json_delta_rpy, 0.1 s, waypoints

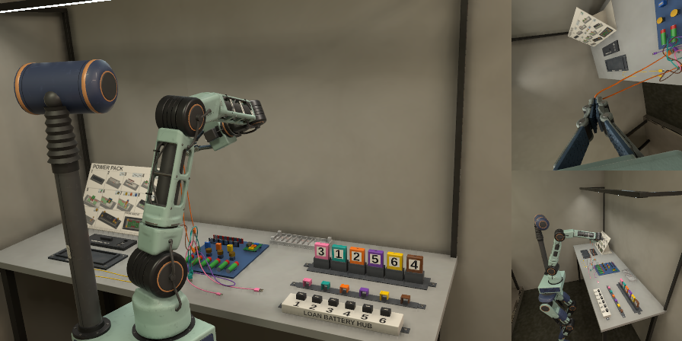R 417 313 1304, -25 87 -43, 9 -42 -90, 1. Base. Camera -633 -887 1644, 73 63 -26, 64 -77 -6

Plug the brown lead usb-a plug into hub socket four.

{"arm": {"position": {"x": -0.3, "y": -0.2, "z": 0.2}, "rotation": {"roll": -0.5, "pitch": -0.1, "yaw": 0.3}}, "base": {"forward": 0.0, "left": 0.4, "turn_left": 0.0}}
